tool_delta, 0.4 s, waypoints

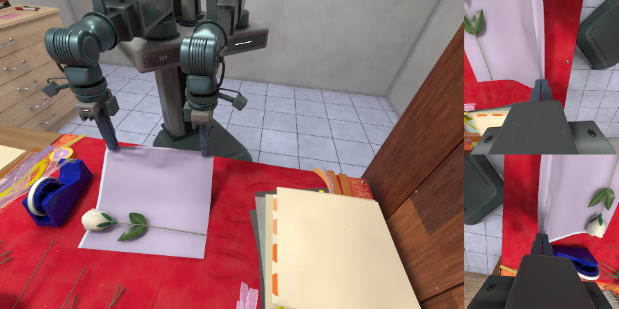R -291 397 448, 0 100 0, -5 0 -100, 2. L -51 396 436, 0 100 1, 5 -1 100, 2. Camera 1158, 3 68 73, 100 -5 0

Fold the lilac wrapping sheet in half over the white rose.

R500518499509500500498 L500482499492499500498
